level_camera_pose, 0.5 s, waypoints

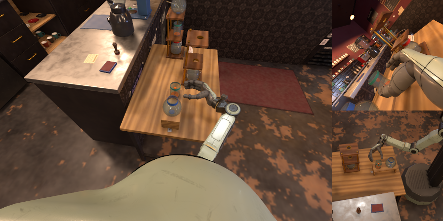R 116 591 554, -99 9 12, 12 0 99, 73, tips 20 10 149, 27 102 150, 5 103 150, -16 104 146. Camera 735, 0 82 57, 100 0 0
R529648389401509512512500599073t500500500i500500500m500500500r500500500

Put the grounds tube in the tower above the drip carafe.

R522648389401509512512500599070t500502500i500499500m500498500r500497500
